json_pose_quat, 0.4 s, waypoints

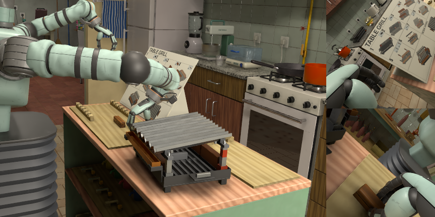R 440 -193 907, 1 0 -100, -99 16 -1, 15, tips 13 26 104, 16 53 105, 3 53 105. L 509 371 1117, 0 -1 -100, -90 44 0, 40, tips 13 -13 104, 18 -65 105, 3 -66 105. Base. Camera -73 -1350 1340, 44 86 -27, 89 -45 4
{"right": {"position": [0.440, -0.193, 0.907], "rotation": [0.001, -0.648, 0.761, -0.003], "gripper": 0.015, "thumb": [0.013, 0.026, 0.104], "index": [0.016, 0.053, 0.105], "middle": [0.003, 0.053, 0.105]}, "left": {"position": [0.509, 0.371, 1.117], "rotation": [0.002, 0.531, -0.847, 0.003], "gripper": 0.040, "thumb": [0.013, -0.013, 0.104], "index": [0.018, -0.065, 0.105], "middle": [0.003, -0.066, 0.105]}, "base": [0.000, 0.000, 0.000]}

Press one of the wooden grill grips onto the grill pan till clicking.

{"right": {"position": [0.442, -0.206, 0.949], "rotation": [0.001, -0.716, 0.698, -0.003], "gripper": 0.001, "thumb": [0.016, 0.053, 0.092], "index": [0.017, 0.035, 0.098], "middle": [0.004, 0.043, 0.101]}, "left": {"position": [0.509, 0.370, 1.117]}}
